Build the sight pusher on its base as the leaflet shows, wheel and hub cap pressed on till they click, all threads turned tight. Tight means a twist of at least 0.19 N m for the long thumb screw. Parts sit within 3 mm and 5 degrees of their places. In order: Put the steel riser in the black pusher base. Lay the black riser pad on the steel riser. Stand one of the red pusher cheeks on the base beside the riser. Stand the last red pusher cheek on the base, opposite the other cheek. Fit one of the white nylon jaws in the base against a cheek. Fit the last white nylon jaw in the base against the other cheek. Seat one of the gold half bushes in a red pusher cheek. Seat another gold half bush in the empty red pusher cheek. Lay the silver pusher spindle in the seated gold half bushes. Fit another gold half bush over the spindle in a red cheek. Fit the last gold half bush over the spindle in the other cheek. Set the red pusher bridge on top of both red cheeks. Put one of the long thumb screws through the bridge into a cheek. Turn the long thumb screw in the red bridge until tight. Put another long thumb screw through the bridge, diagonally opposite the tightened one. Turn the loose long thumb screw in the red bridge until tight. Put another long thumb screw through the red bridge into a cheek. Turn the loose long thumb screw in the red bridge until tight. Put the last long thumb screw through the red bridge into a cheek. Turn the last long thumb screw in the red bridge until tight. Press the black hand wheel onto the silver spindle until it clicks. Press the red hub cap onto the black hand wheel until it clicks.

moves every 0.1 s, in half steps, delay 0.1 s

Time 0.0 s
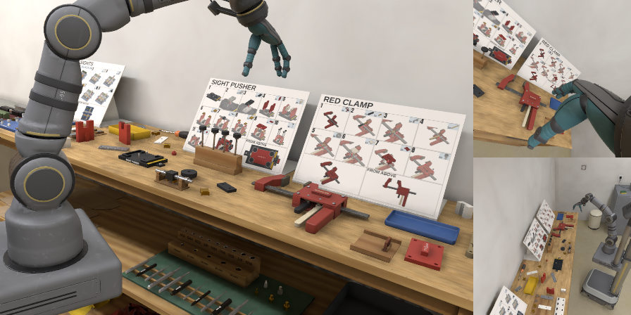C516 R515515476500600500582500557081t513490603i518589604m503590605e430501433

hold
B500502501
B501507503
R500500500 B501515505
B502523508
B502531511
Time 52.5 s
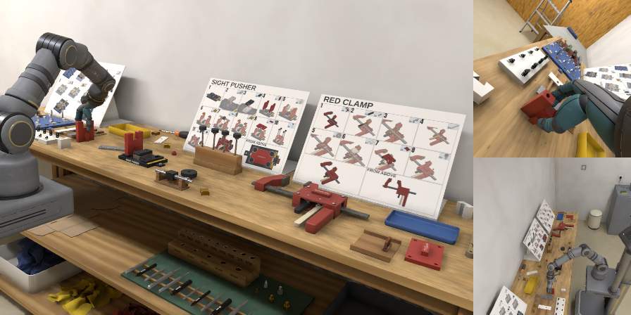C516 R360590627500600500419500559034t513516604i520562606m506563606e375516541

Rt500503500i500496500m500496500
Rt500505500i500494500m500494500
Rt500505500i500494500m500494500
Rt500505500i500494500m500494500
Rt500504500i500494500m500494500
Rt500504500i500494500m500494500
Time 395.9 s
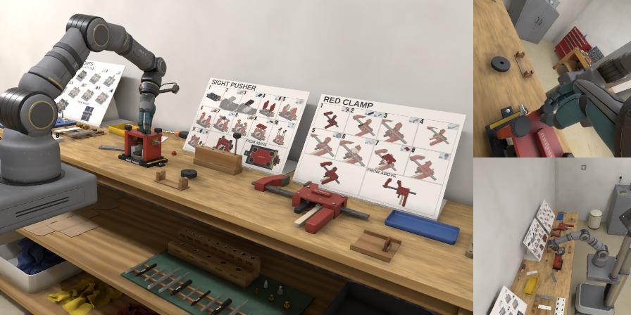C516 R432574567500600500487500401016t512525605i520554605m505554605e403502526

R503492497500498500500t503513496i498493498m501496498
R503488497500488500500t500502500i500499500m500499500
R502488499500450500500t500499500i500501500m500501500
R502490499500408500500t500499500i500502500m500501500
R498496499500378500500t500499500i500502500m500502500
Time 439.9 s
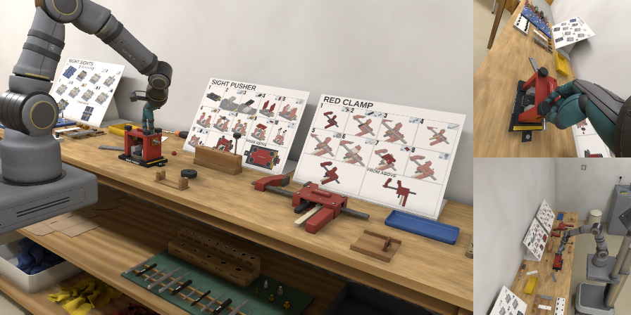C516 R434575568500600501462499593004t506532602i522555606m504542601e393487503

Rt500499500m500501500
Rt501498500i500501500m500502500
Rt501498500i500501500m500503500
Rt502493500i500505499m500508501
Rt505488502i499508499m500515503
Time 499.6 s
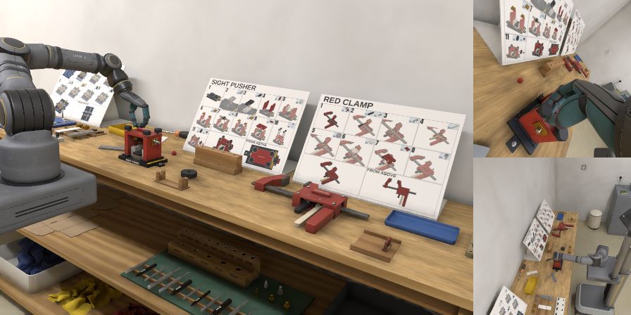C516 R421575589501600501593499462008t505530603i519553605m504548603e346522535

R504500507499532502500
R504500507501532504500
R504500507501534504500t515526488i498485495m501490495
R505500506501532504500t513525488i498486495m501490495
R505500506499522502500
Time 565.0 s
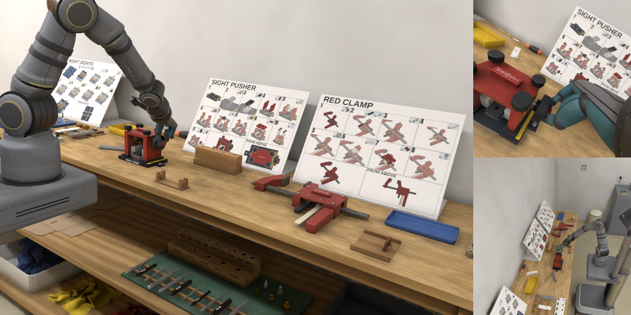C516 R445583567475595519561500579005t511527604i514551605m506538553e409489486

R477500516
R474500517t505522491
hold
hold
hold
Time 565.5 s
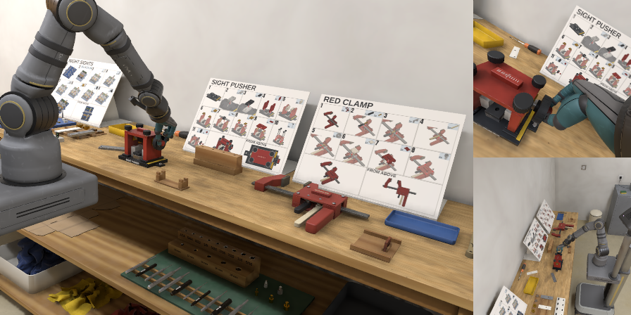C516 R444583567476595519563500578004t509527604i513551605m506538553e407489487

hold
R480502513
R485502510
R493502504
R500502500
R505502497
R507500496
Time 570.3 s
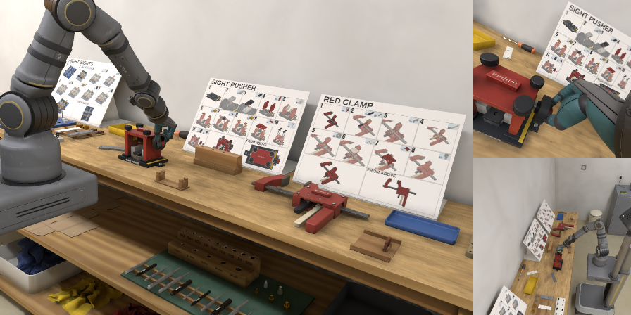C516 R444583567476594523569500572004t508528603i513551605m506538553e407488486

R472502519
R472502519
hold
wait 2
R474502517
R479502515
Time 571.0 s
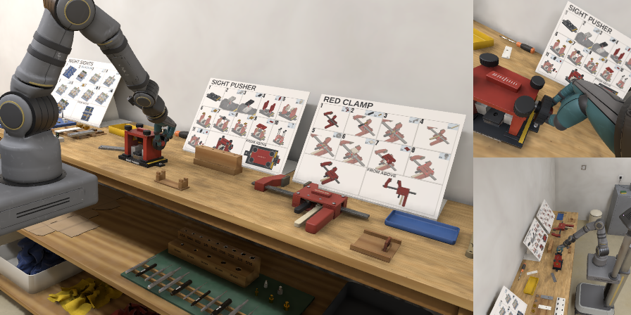C516 R444583567477595523570499571004t507528603i513552605m506538553e406488486

R485502510
R489502507
R497502503
R502502501
R504502499
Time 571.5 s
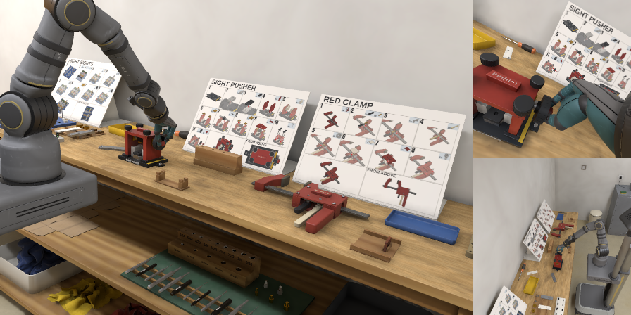C516 R444583567476594523569500573004t508528603i513552605m506538553e407488486

R505500497
hold
R502500499
hold
hold
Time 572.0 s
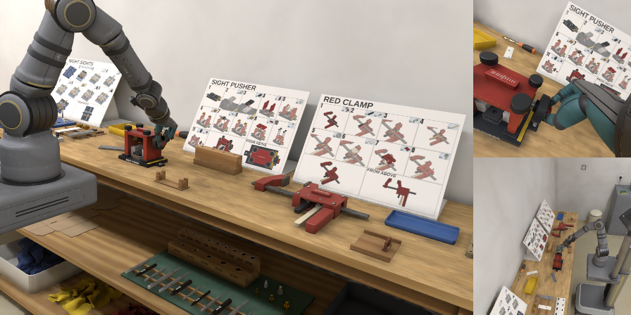C516 R445583566475594523568500573004t510528603i515551605m506538553e408489485

Rt504522491
hold
hold
R502500499
R505500497
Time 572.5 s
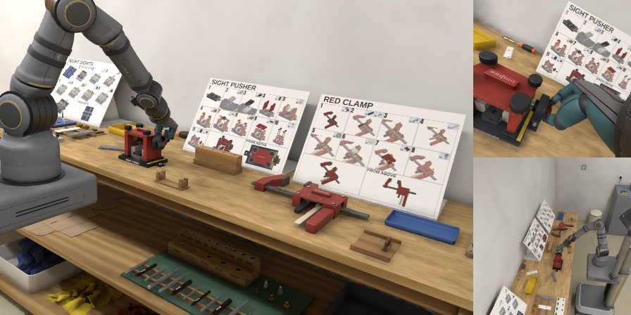C516 R445583566475594523568500573004t509528603i515551605m506538553e408489485

R507500496
R509500497
R507500496
R507500496
hold
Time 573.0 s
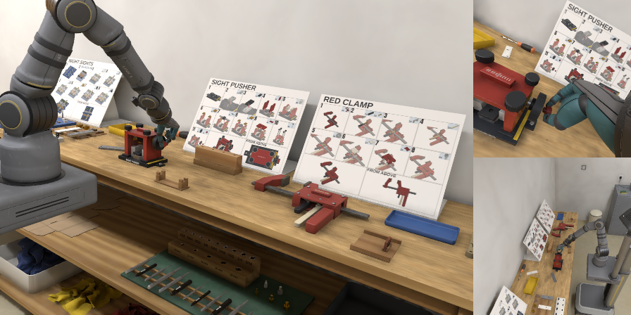C516 R446583565475594523568500573004t508528603i515551605m506538553e409489484

hold
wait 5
R498498501501508502500
R497498503501516502500
R493498504501522502500
R493500504501520502500
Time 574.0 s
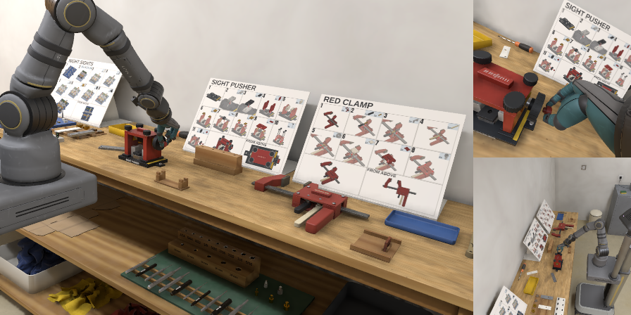C516 R446583565475594525571500570004t508528603i515551605m506538553e408489484

R493500504501514502500
R493500504
R494500507
R494500505
hold
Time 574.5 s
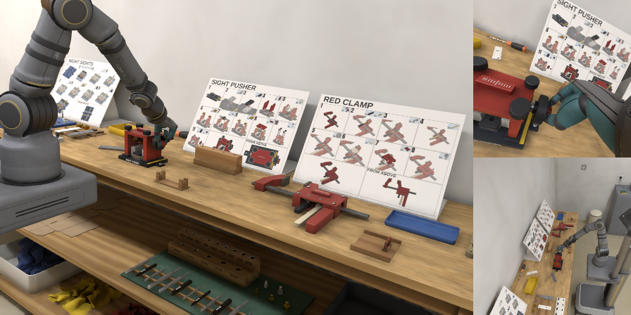C516 R445583566477593528577501563004t508528603i515551605m506538553e406488485

hold
hold
R497498503
R494498505t508521492
R491500508
R487500509
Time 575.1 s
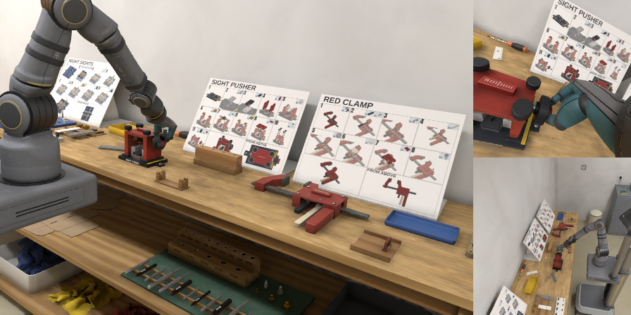C516 R444583567477593528578501563003t507528603i515551605m506538553e406488486

R485500510
R481500513
R477500514
R474500517
R472502517
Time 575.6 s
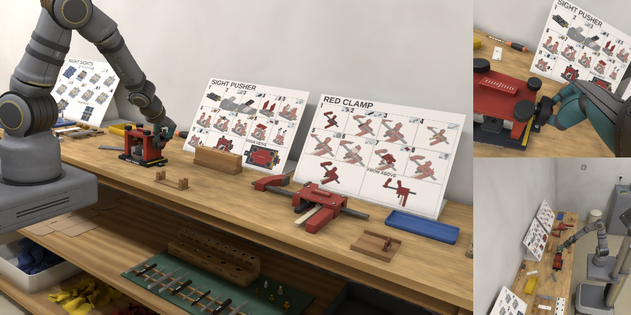C516 R444583567478593528578500562003t505529603i513552605m506538553e405487486

R472502519
hold
hold
hold
hold
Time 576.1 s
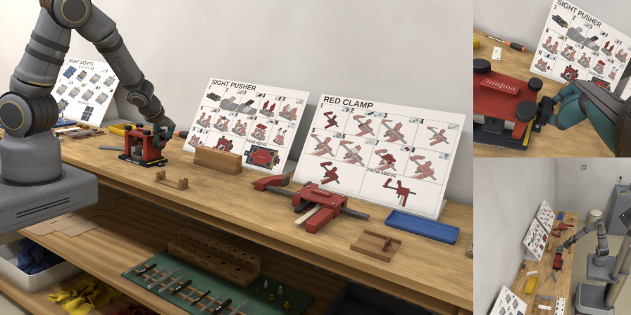C516 R443583567478594528579500561002t504531602i513553605m506538553e404487487

R477502516
R481502513
R486502511
R492502506
R497502503
R502502501
R505502497
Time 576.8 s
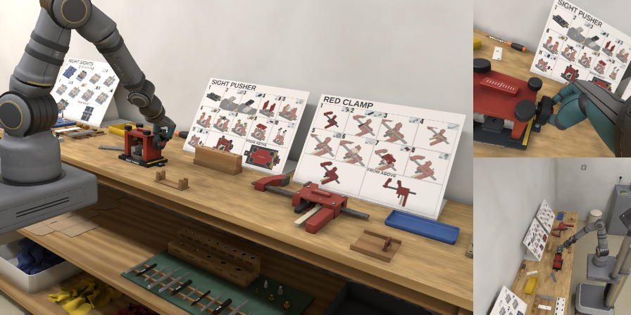C516 R444583567478593528578500562002t505530602i513553605m506538553e405487486

R507502498t508519492
R505500497
hold
hold
hold
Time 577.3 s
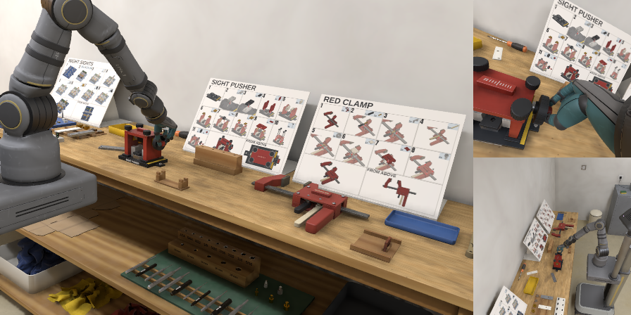C516 R445583566477593527577501563003t507529603i515551605m506538553e406488485

hold
R502500499
R505500497
R507500496
R509500497
R509500497t506522491
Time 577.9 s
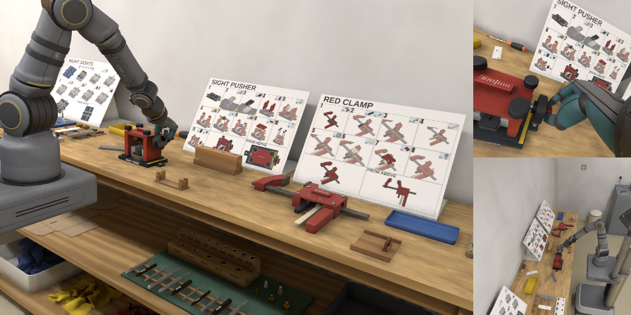C516 R445583566477593527577501563003t507528603i515551605m506538553e406488485

hold
R505498497
hold
hold
R500500500
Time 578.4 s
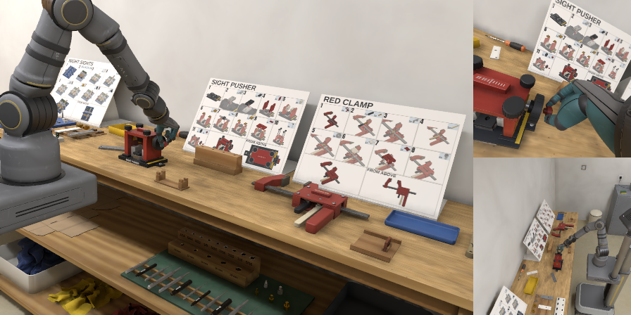C516 R446583565477593527577501563003t506529603i515551605m506538553e406488485

hold
hold
hold
R499500502502508501500
R497500503501516502500
R493500504501522502500
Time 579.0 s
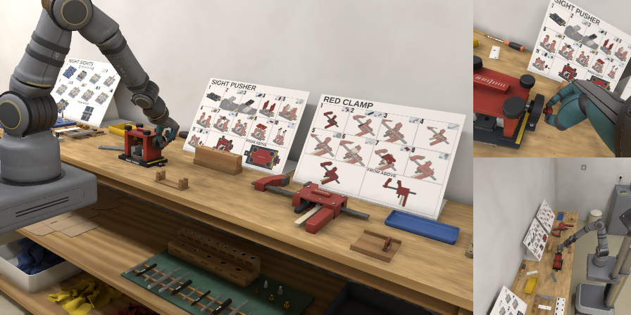C516 R446583565477593529579501561003t506529603i515551605m506538553e406488485

R490500505501522502500
R490500505
R492500506
R494500505
R494500505t509521491i502478490
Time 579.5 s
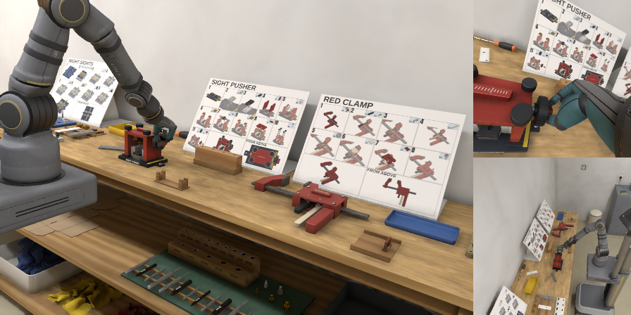C516 R444583566479592532585501552003t505529603i515551605m506538553e404487486

hold
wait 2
R497500503
R494500505
R489500507
R487500509t511520492
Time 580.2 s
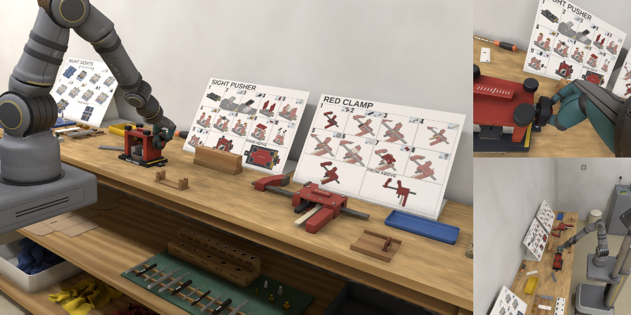C516 R444583567479593532586501552002t505530602i515551605m506538553e404487487

R484500512
R480500513
R477500516
R474500517t511519493i503476489
R472500519499498502500
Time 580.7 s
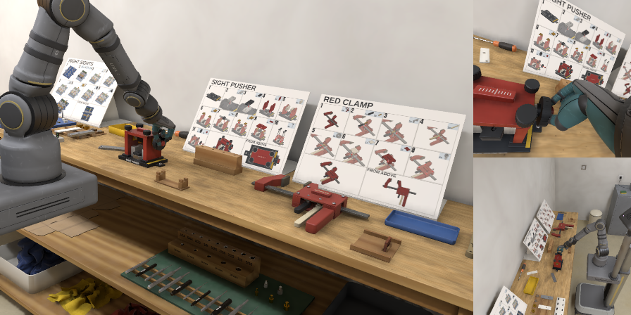C516 R443583567480593532586501551001t503531602i514552605m506538553e403487487

R472502519
hold
hold
R474502517
hold
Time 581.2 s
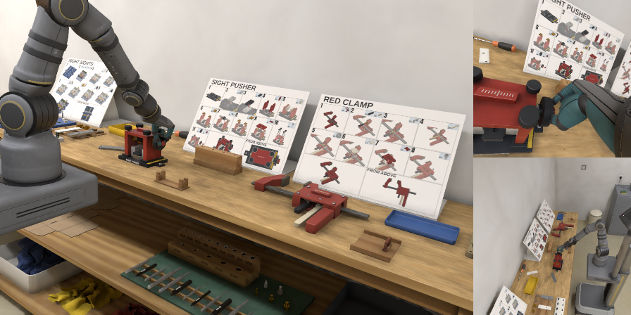C516 R443583567481593532587501550000t501533601i513553606m506538553e401486488

R477502516
R481502513
R487502509
R494502507
R499502502
R502502499
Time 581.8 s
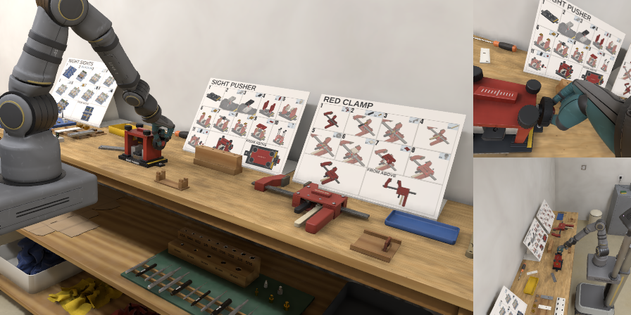C516 R443583567480593532586501551000t501532601i513553606m506538553e402486488

R505502497
R507502496
Rt511519493i505477490
hold
hold
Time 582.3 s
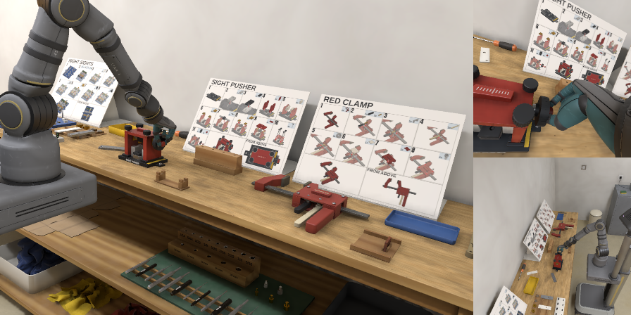C516 R444583567479593532586502552003t505529603i513552605m506538553e403487487

Rt507520492i504478490
hold
hold
R502498499t507522491
R505498497
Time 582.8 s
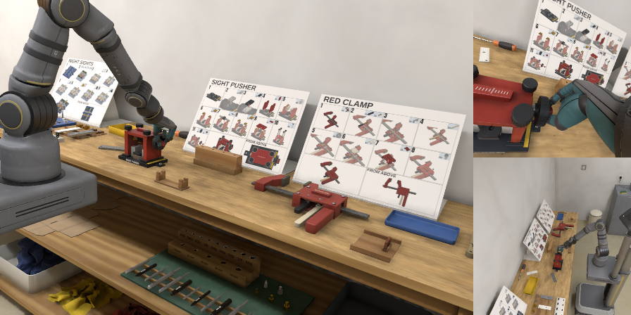C516 R444583567479593532586502552002t505529603i516551605m506538553e403487487

R507500496
R510500495
R508500494
R507498496
hold
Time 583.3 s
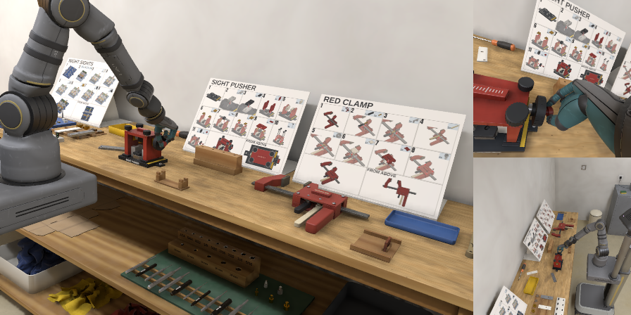C516 R446583565479593532586501552001t502530602i516550605m506538553e404487486

Rt511520492i501481491
hold
hold
hold
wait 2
R499500502502510501500
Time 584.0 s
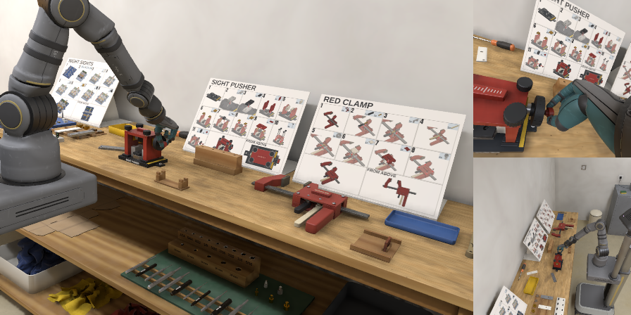C516 R446583565479593532586502552002t501529602i513550605m506538553e404487486

R499500504501518502500
R496500505501526502500e486496511
R494500505501528502500i503481492
R493500504501522502500
R492500506t512522491i501482492
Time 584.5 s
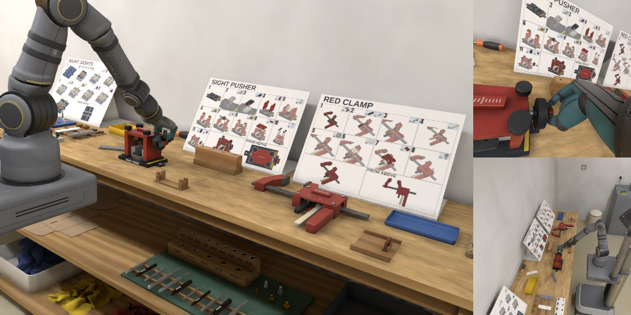C516 R445583566483592536593502538000t502531601i519548605m506538553e402487488

R494500507
R491500508t512513496i494483491
hold
hold
Rt515517494i500477489
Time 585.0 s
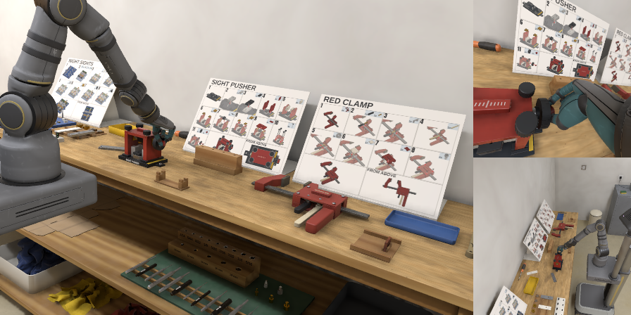C516 R444583567484592537594503535000t499533601i517549605m506538553e401486489

hold
hold
R502500501
R505500497
R507500496
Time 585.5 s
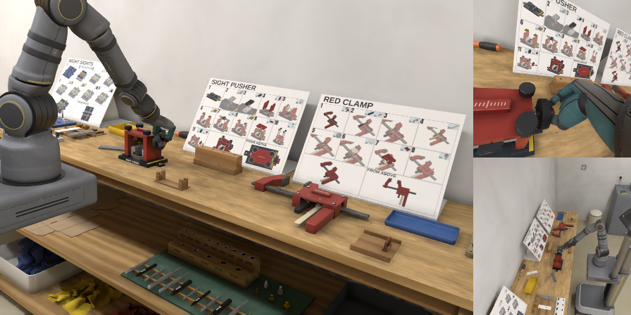C516 R444583567484592537594503535000t499532601i516548605m506538553e401486489

R511500493i502479490
R511498493
R510498495
hold
hold
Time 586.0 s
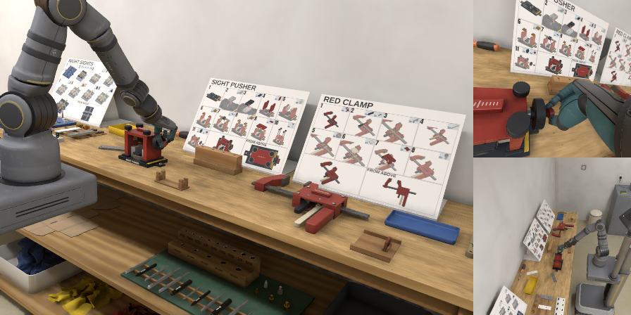C516 R446583566484592537594503535000t498531601i515548605m506538553e401486488

hold
hold
Rt515521493i503480490
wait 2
R507502496500496500500
R517502491500494500500
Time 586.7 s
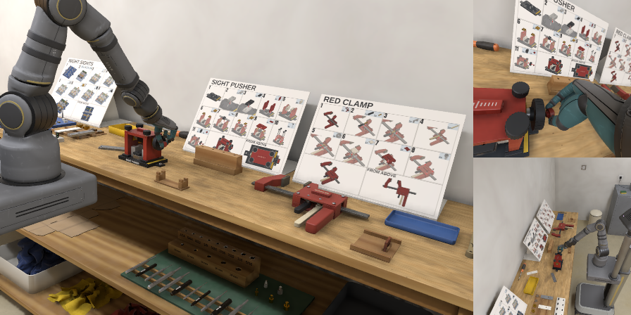C516 R446583566484592536594503535000t498530602i514547605m506538553e401486488

R532504482500486500500
R542506477500482500500
R550510471500478500500
R553516468500476500500t514521493
R553522468500476500500
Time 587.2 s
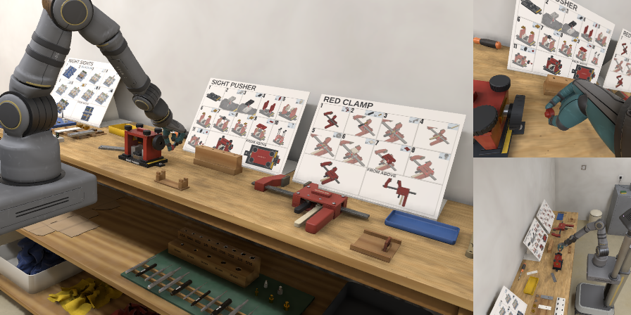C516 R454584561480592534589502546000t498530602i514547605m506538553e407488485

R551528469500476500500
R550530471500476500500
R550532471500478500500
R550534471500478500500
R548534472500478500500
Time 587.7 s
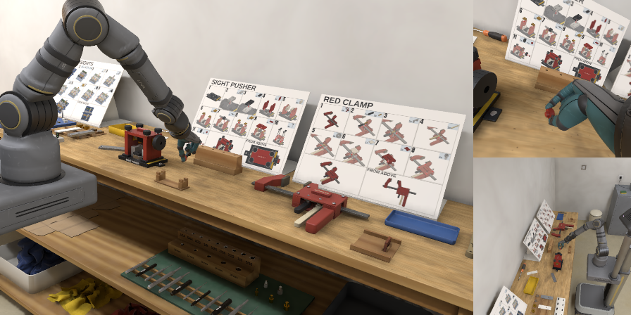C516 R465591554474592530578502562000t498530601i514547605m506538553e418495479

R540532476500480500500
R533528481500486500500t513521493i503481491
R520524487500492500500
R512520493
R504516499500498500500
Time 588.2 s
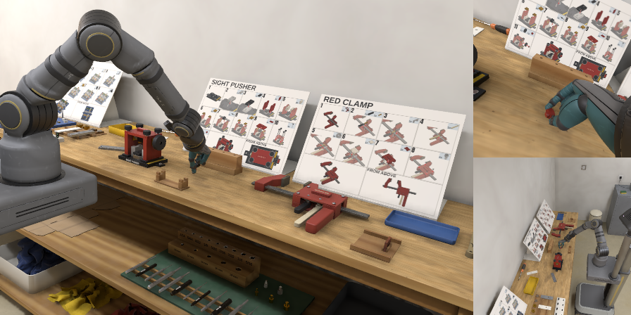C516 R473598549470592527570503571000t496531601i515545604m506538553e427503477

R502514501
R500510500t519522493i503480490
R500508500
hold
hold
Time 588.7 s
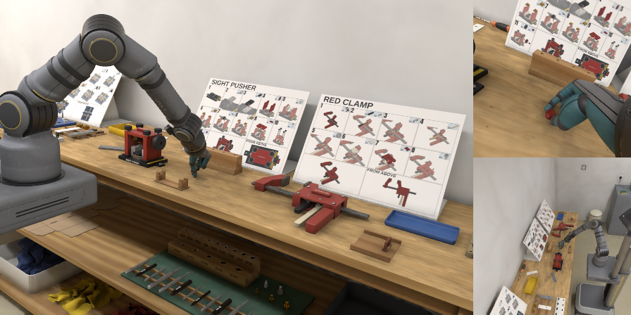C516 R473600549470592526570502571000t495532600i515543604m506538553e428505476

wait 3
Rt517520495i502485492
Rt517507500i500497498m500499504
Rt514493503i498512501m500498507
Rt513487503i498517501m500500505
Rt512488502i498514500m499500505
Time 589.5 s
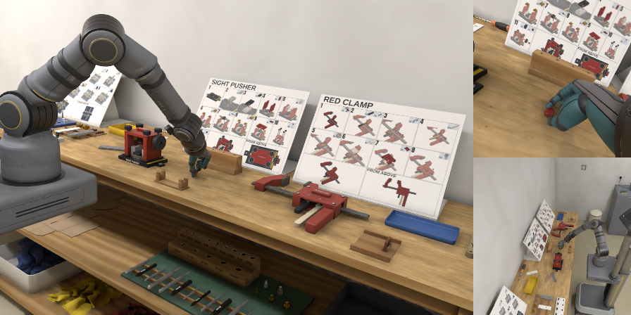C516 R473600549470592526570502571005t503526603i514552605m506536558e428505477

Rt510491501i498510500m499500504
Rt505496501i499503500
Rt502500500i500499500
Rt499501500
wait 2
R502498499497490497500
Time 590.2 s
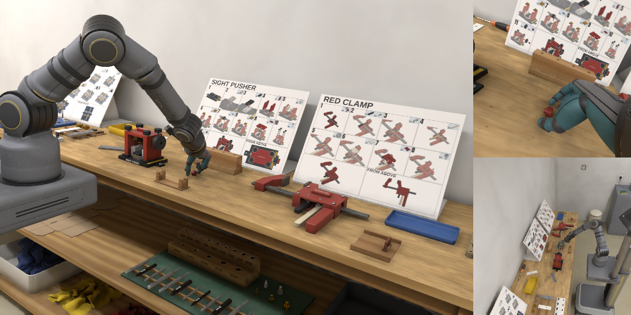C516 R473600549470592526570502571018t513518604i513561605m505536562e428505476

R505496497496480493500
R506496495497474491500
R506498495497474491500
R503500497498482493500
hold
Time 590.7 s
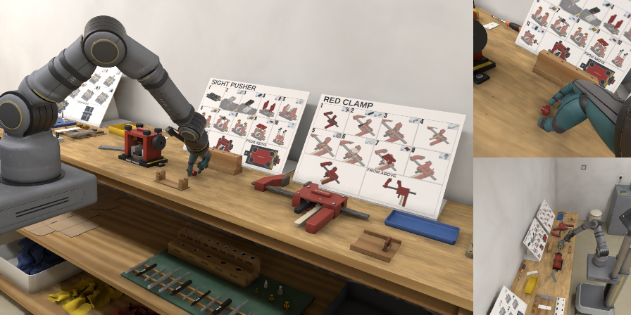C516 R474600548472594519558501582018t513518604i513561605m505536562e429505477

hold
hold
hold
R502500501
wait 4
Rt500504500i500495500
hold
Rt500504500
Rt500504500i500495500
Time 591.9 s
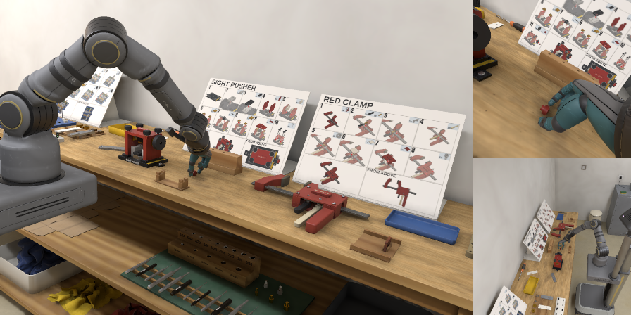C516 R474600548472594519557500582013t513521604i513558605m505536562e429506477

Ri500495500
Rt500503500i500495500
Rt500503500i500495500
Rt500504500i501495500
Rt500501500i500497499
